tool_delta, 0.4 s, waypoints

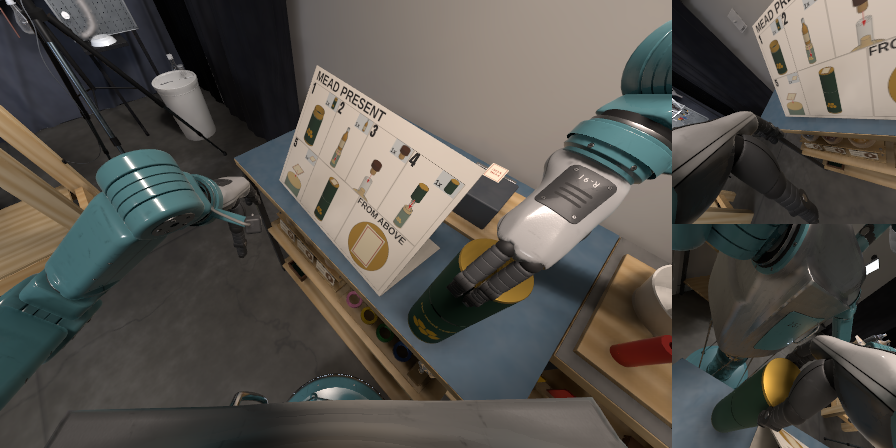R 183 264 117, -1 100 0, -83 -1 -56, 70, tips 15 6 125, 21 91 126, 4 91 125. L -166 375 267, 0 100 0, 2 0 -100, 96, tips 15 12 123, 21 -106 124, 4 -106 125. Base. Camera 499, 0 81 58, 100 0 0

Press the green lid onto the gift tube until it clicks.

R500500514500500500485t502529497i499481500m500492499 B500500500
